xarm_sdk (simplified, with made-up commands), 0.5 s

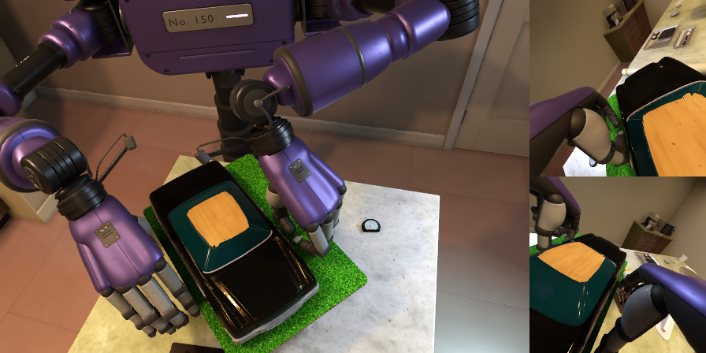R 868 -84 143, -10 14 -98, 84 54 -1, 168, tips 27 -19 216, 37 183 218, 7 183 219, -22 184 213, -49 181 180. L 799 210 152, -4 -3 -100, -75 -66 5, 9, tips 29 -57 195, 32 -108 198, 10 -76 130, -17 -70 115, -37 -68 104. Camera 1324 197 971, -66 -6 -75, 2 100 -9
right.set_servo_cartesian([868.2, -84.0, 143.4, -179.4, -10.0, 122.4])
right.set_gripper_position(850)
right.move_thumb(26.9, -18.5, 216.0)
right.move_index(36.7, 182.5, 218.2)
right.move_middle(7.0, 183.2, 219.3)
right.move_ring(-21.9, 183.9, 212.8)
right.move_little(-49.1, 180.8, 180.0)
left.set_servo_cartesian([799.4, 210.5, 151.7, 177.0, 0.1, -48.9])
left.set_gripper_position(46)
left.move_thumb(28.8, -56.7, 195.3)
left.move_index(32.1, -108.2, 198.2)
left.move_middle(9.5, -75.7, 129.9)
left.move_ring(-17.1, -70.4, 115.2)
left.move_little(-37.1, -68.0, 104.1)

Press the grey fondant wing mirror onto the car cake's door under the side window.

right.set_servo_cartesian([868.2, -83.9, 143.3, -179.4, -10.0, 122.4])
right.move_thumb(26.6, -18.6, 216.6)
right.move_index(36.9, 182.3, 218.3)
right.move_middle(6.9, 183.1, 219.3)
right.move_ring(-22.0, 183.8, 212.8)
right.move_little(-49.1, 180.7, 180.1)
left.set_servo_cartesian([799.6, 210.6, 151.8, 177.0, 0.1, -48.8])
left.set_gripper_position(0)
left.move_thumb(28.9, -63.2, 196.1)
left.move_index(31.2, -98.1, 198.5)
left.move_middle(9.9, -75.8, 129.9)
left.move_ring(-17.2, -71.0, 114.5)
left.move_little(-37.0, -68.3, 104.4)
